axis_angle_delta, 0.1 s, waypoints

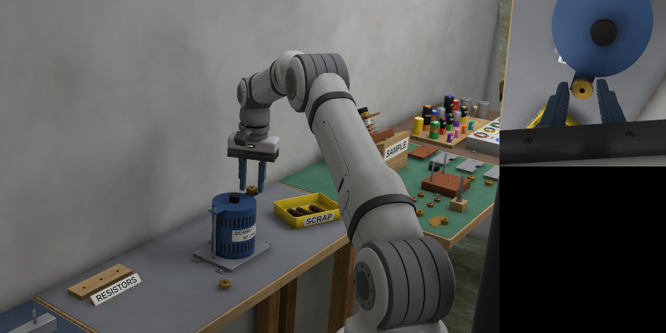R 541 -524 951, 0 0 -100, 98 21 0, 32. Camera -109 852 1603, 40 -84 -37, -90 -44 4

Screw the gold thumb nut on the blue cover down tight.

position: 0.0 0.0 -0.1; rotation: 0.00 0.00 1.00 14.3; gripper: 0.0
